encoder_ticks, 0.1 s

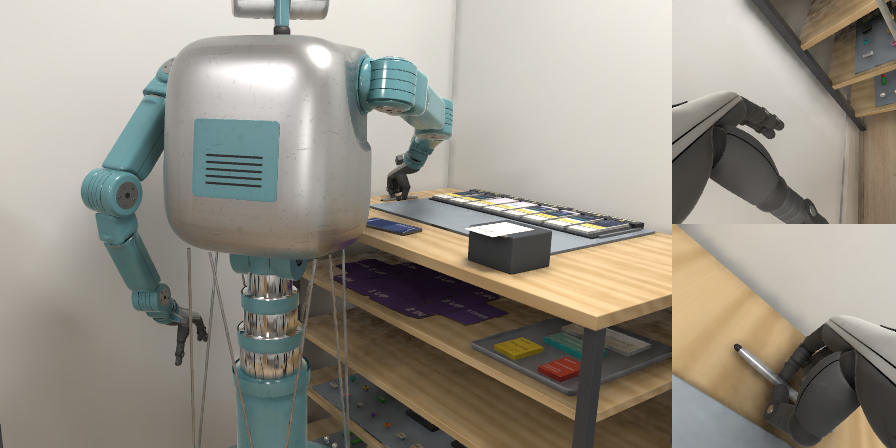R joints 83 12 -93 33 109 -42 -38, 678 -110 836, 0 0 -100, 68 74 0, 0, tips 18 35 106, 19 55 108, 7 44 65. L joints -41 10 -4 77 17 17 -7, 100 270 532, 14 0 -99, -99 0 -14, 96, tips 15 12 123, 21 -106 124, 4 -106 125. Torso joints 291. Base. Camera -1183 -568 1200, 92 32 -22, 33 -94 1
2988,2179,990,2423,3292,1572,1620,0,18,35,106,19,55,108,7,44,65,1587,2158,1999,2919,2241,2247,1972,96,15,12,123,21,-106,124,4,-106,125,291,0,0,2048

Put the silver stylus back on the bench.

2987,2179,990,2422,3291,1572,1619,2,18,34,106,19,58,108,7,44,65,1587,2158,1999,2920,2241,2247,1972,96,15,12,123,21,-106,124,4,-106,125,291,0,0,2048
